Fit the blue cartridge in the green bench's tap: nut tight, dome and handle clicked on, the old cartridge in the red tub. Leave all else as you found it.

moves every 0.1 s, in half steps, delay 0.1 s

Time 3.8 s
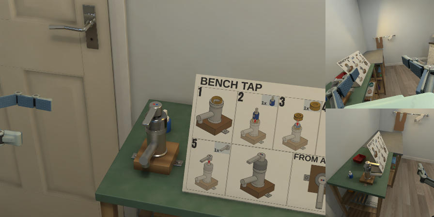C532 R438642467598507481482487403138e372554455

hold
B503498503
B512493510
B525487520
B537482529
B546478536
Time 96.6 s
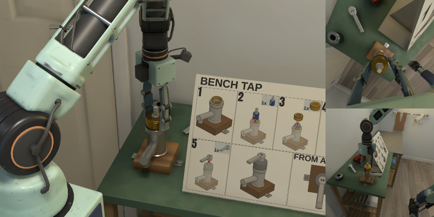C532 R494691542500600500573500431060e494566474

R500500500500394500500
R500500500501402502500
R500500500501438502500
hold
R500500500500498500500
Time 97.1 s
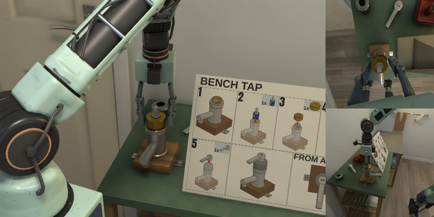C532 R494691542499600500600501493060e500570472

hold
R500500500500500500460
R500500500500500500460
R498500501500500500460
R500500500500502500460
R500500500500502500490
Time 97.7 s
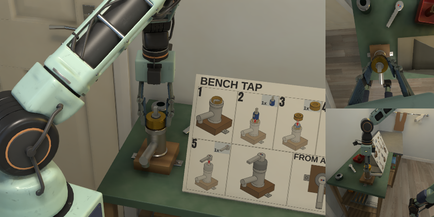C532 R494691542499600500600501493051e500570472

R500500500500500500490
R500500500500506500490
R500500500500544500500
R500500500500586500500
R500502500499602498500
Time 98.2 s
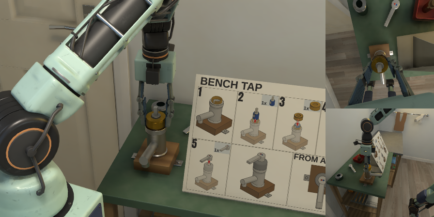C532 R494691542500600500595501470051e497568473

R500502500497606499500
R500502500498606501500
R500502500497604499500
R500502500497606499500
R500502500497606499500
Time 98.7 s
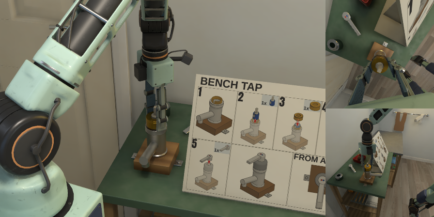C532 R494691542500600501535501406051e490564476

R500502500497604499500
R500502500497604499500
R500502500497606499500
R501502502496606500500
R501502502497606502500
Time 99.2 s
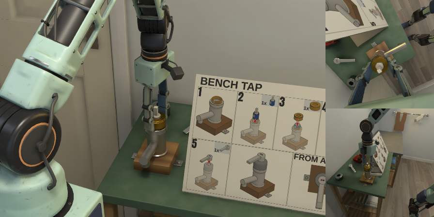C532 R494691542501600501439501421051e480560481

R501502502498604501500
R501502502498604501500
R501502502498606501500
R501502502498606501500
R501502502498606501500
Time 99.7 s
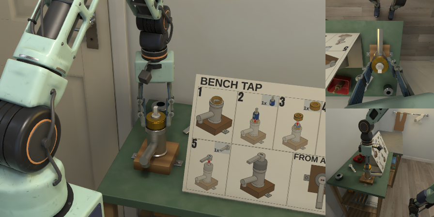C532 R494691542500600500402500520051e469559486

R503502501500606500500
R503502501500604500500
R503502501499604498500
R503504501499604498500
R503504501499604498500
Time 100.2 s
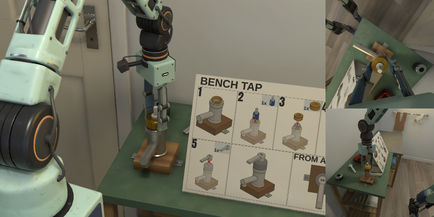C532 R493691542499600500456500590051e462560489

R503504501499606498500
R503504501497604499500
R503504501497606499500
R502502499499606498500
R502502499499602498500
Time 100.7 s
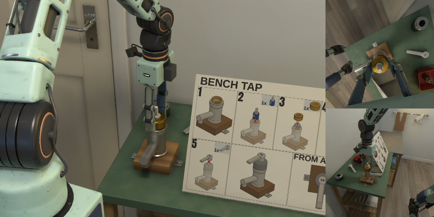C532 R494691542499600500553501585051e453562494

R503502501499582498500
R503502501499558498500
R503502501499536498500
R503502501500520500500
hold
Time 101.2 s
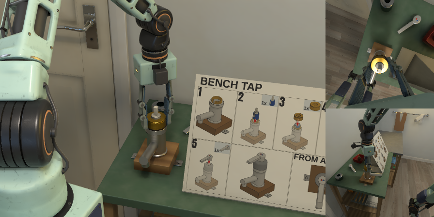C532 R493691542500600500595500532050e446565496

R503502501500502500500
hold
hold
R503502501500520500500
R503502501500542500500
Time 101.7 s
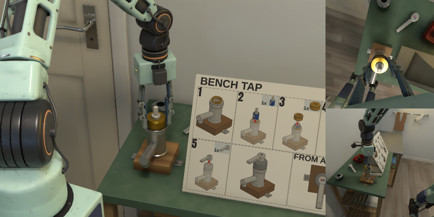C532 R493691542499600500597501523050e445565497

R503502501500550500500
R503502501500550500500
R503502501499548498500
R503502501499546498500
R502502499501540497500
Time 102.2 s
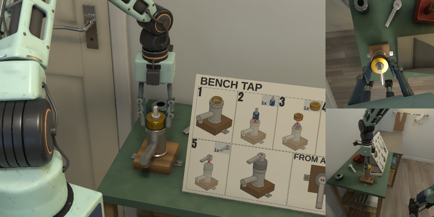C532 R493691543499600500599501485051e442567498

R503502498502530499500
R503502498500520500500
R502502499498516501500
hold
hold
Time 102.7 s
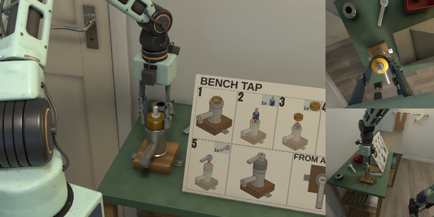C532 R493691543499600500593501464051e440568499

R502500499500506500518
hold
hold
hold
R499498498
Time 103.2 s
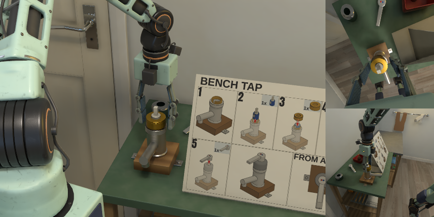C532 R494691543499600500593501462069e440568499

R500484500
R500466500
R498444501500498500500
R499428503502494499500
R500434512503480498500
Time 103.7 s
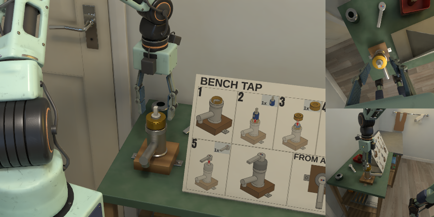C532 R494682543500600501593501463069e439564496

R499452522505462497500
R500470535507440496500
R501484544509424492513
R501494548510416489500
R500498554512410488500
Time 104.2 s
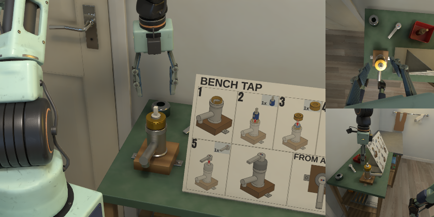C532 R494672552503600509597495522082e442557490

R500502554512410485500
R501504551510410482500
R498510550509410480500
R499516552510412478500
R501522551509412476500
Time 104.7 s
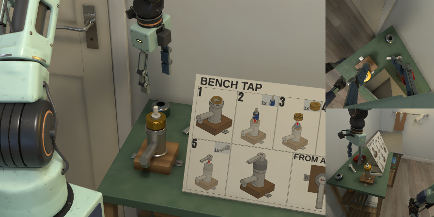C532 R494674567507597522544478587082e449558491

R501528551508412474500
R501536551507412470500
R501544551506414468500
R499546552505414466500
R501550551504414465500
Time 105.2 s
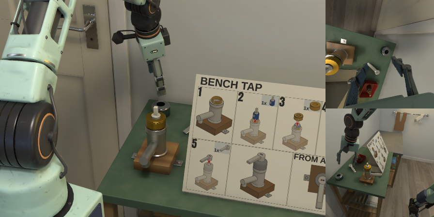C532 R494683580511594532466473590082e456564494

R500552549506418464500
R500556549505420462500
R498568543503428463500
R499578533503444470500
R500572519502466480500
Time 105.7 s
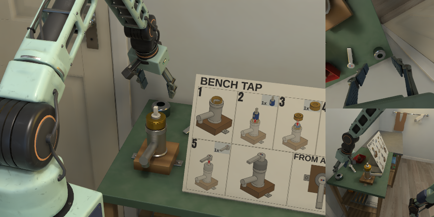C532 R494700593514589544409495540082e464577501

R501556506502486492500
R498534501
R500516500500500500500
hold
hold
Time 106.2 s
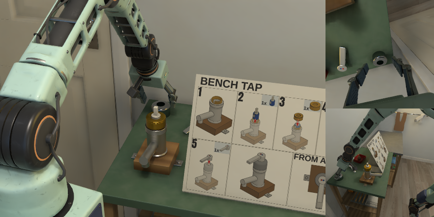C532 R494710595514588546404500530082e466587505

hold
R502510503500500500494
R502520508
R504532514
R506534517
R505534516
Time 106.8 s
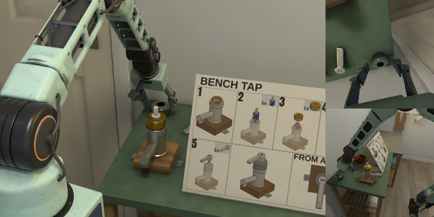C532 R495715598514588546404500530076e467593507

R504526514
R504514510
R500504504
R500502500
R500502500500500500460
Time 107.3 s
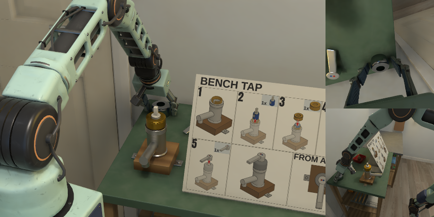C532 R496720600514588546404500530076e467598508

R500500500500500500460
R500500500500500500460
R500500500500500500460
R500500500500500500490
R500500500500500500490
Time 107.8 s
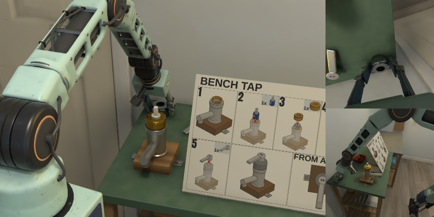C532 R496720600514588546404500530058e467598508

R500500500500500500490
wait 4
R500482500
R502458499
R500432496
R499412491
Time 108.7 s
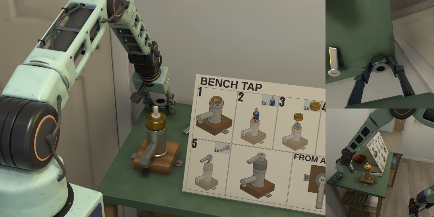C532 R496714600515588546404500530057e467591506

R500402477497500499500
R499402461496500500500
R499408444492500502500
R500418432492498502500
R499428421490498504500
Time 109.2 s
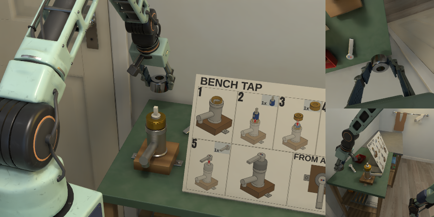C532 R495690592514589544405501530057e465572497

R499434414490500504500
R497442408490500504500
R499450402489498505500
R497464399488498503500
R497480399488498503500
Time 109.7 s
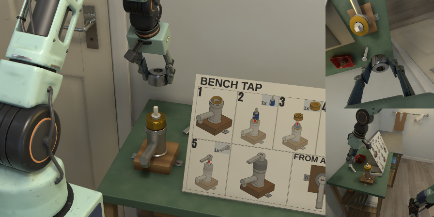C532 R495672565511592537404500528057e465548475

R498504405489500505500
R499524418490500504500
R500544446
R499550472496500500500
R501536490
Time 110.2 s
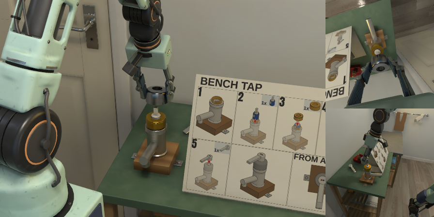C532 R494675544509595531404500528057e466544469

R499516498498500501500
R499504498
R500502500
hold
hold
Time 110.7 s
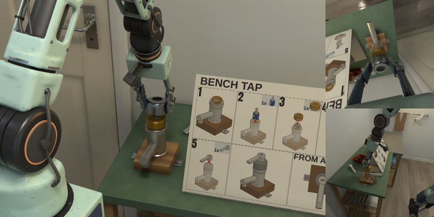C532 R494680543509595529404500528057e468546471

hold
R500502500
R498508501
R497510499
R498510501
R500510500
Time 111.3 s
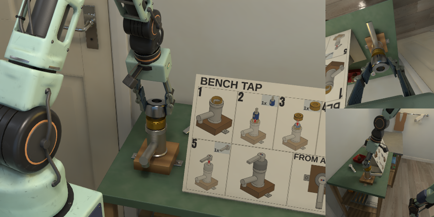C532 R494682543509595529404500528057e468547472

R501510497
R499506494
R498504492
R499502494
R499502494502500499500
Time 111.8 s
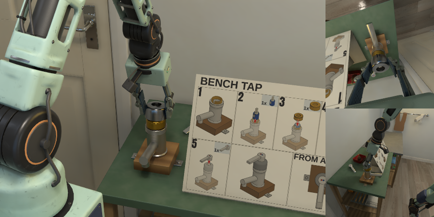C532 R493684542509595529404500528057e468548473

R498502492503500498500
R498502492504500500500
R498506492504500500500
R498510492508500498500
R499512494511500495500
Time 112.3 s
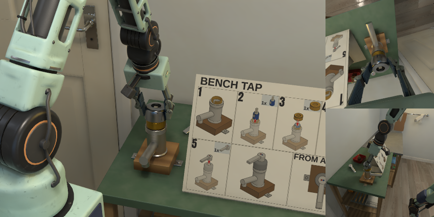C532 R493685541511592537404500528057e469547471

R500512496512500497500
R501512497512500497500
R501512497510500496500
R500510500505500497500
R500508500
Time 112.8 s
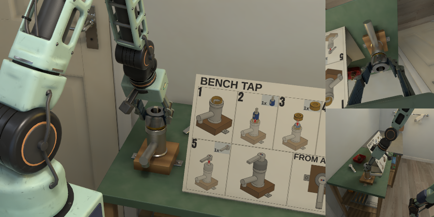C532 R493688541514588546404500528057e472548471

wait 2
R500500500
hold
R500502500
R500506500
R500510500
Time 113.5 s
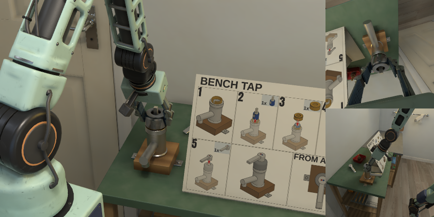C532 R493689541514588546404501528057e473549472

R500512500
R500512500
R502516499
R502520499
R500524500
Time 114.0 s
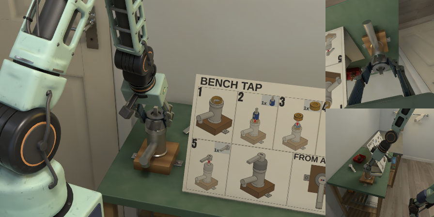C532 R493691541514587547404501528057e474550473

R501502502500500500500
R501498502498500501500
hold
hold
hold
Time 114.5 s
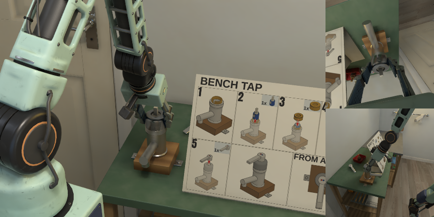C532 R493691541514587546404501528057e473550473

hold
R502496499
R502494499
hold
R502494499500500500500
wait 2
R500500500
hold
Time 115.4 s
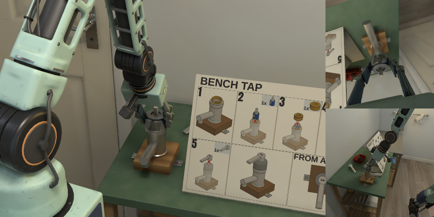C532 R493691541514588546404501528057e473550473

hold
hold
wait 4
R500500500500500500518
hold
hold
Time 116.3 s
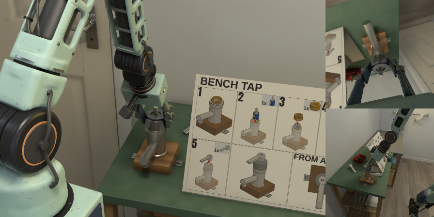C532 R493691541514588546404501528062e473550474

hold
R500496500
R500478500
R499456498
R500436500
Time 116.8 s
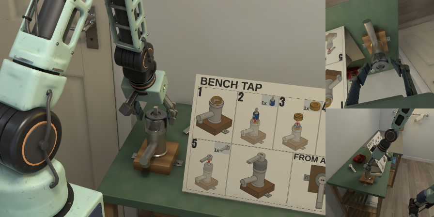C532 R493688541514588546404501528076e472549472

R505430509498504501500
R521440530498516501500
R533460550498528501482
R545480573498540501500
R555496586499546498500
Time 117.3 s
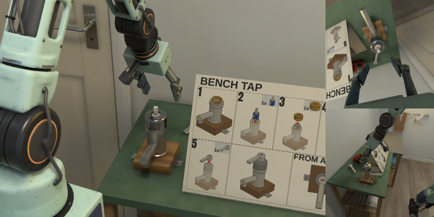C532 R498673549520588543410500543073e462543468

R558512591501546497500
R559526586502540496500
R560546578504532495500
R556564569504524495500
R552578557502516496500
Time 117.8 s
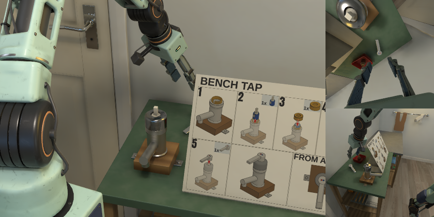C532 R514679572535588533431500572058e450560492

R547586546503508498500
R540594534503504498500
R530596526
R517582513
R509564504502500499500
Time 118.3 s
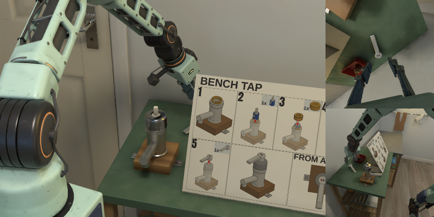C532 R524703583538587531436501577058e456585506

R502536499
R499516498
hold
R502502499
hold
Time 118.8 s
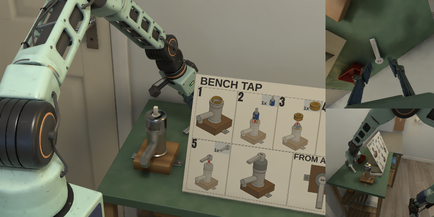C532 R525709583539587532436500577058e457592509

hold
R504510502500502500494
R509520504
R514530508
R516534511
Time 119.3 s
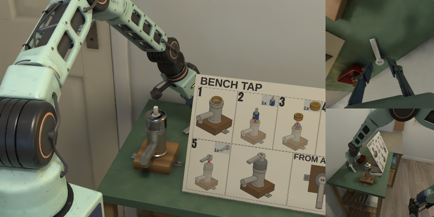C532 R526712584539587531437501577052e458594509

R513534511
R511526507
R508514505
R504506502
hold
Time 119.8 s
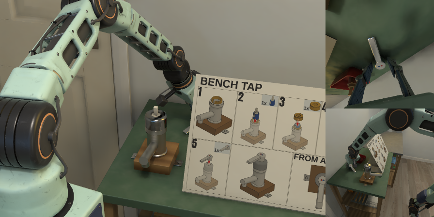C532 R530719586539587531437501577052e461603511

hold
hold
R498500501500500500460
R500500500500500500460
R500500500500500500460
R500500500500500500460
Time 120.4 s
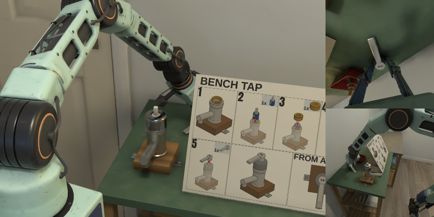C532 R530719586539587531437500577038e461603511

R500500500500500500467
hold
hold
hold
R500482500
R500460500
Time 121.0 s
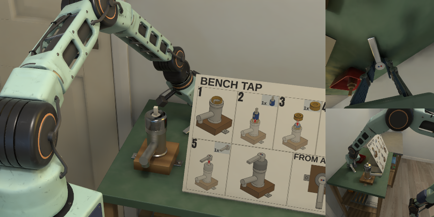C532 R530719586539586532437500577033e461603511

R496432498
R493414493498498501500
R488402484497494502500
R479402473494490501500
R470408462492484502500
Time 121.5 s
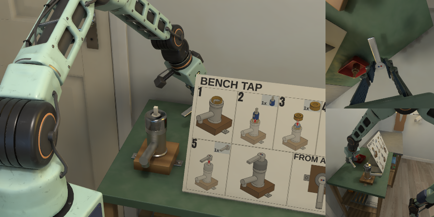C532 R527698583537587532434501575032e459581504

R461416451491480505500
R454424441490478506500
R450430437490476506500
R446438435490474506500
R444444429488472507500
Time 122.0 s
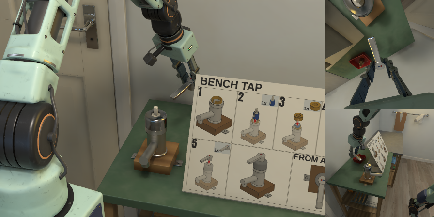C532 R515676568528591532420503560033e458556487

R441456423488470507500
R437470421491466508500
R437490421491468508500
R442506428493470507500
R457524449494478506500
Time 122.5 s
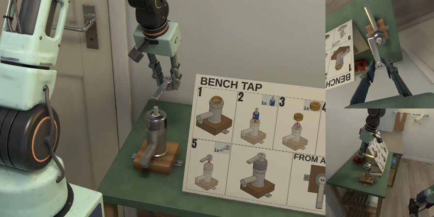C532 R500668549514594531407502537033e460544471

R474534469496486505500
R489530486
R498516497
hold
R500502500
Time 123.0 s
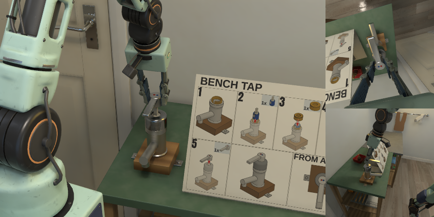C532 R493675542508595529403500526033e463543468

hold
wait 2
R500500500
R498504501
R497508499
R498510501
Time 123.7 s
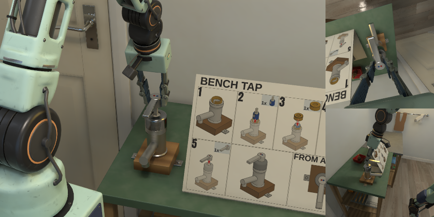C532 R493675542508595529403500526033e463544469

R500510500
R500510500
R500510500
R500510500
R500510500
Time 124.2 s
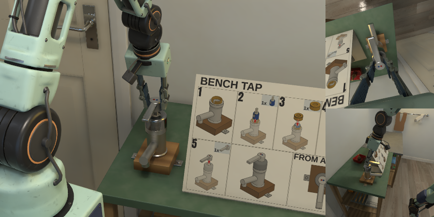C532 R493678542508595529403500526033e464545470

R499510498
R500510500
R500510500
R500512500
R500512500
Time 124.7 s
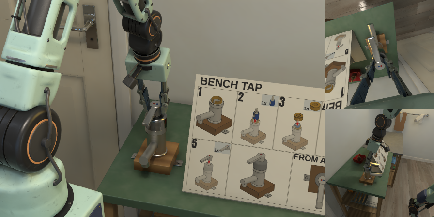C532 R493681542508595529403500526033e465546472

R500516500
R500522500
R500526500
R501500502
hold
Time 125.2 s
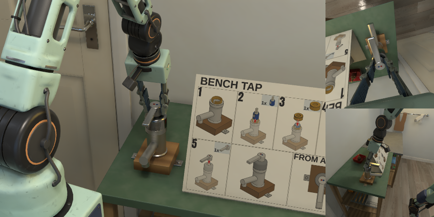C532 R493682542508595531403500526033e466546472

hold
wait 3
R500496500
R500494500
hold
hold
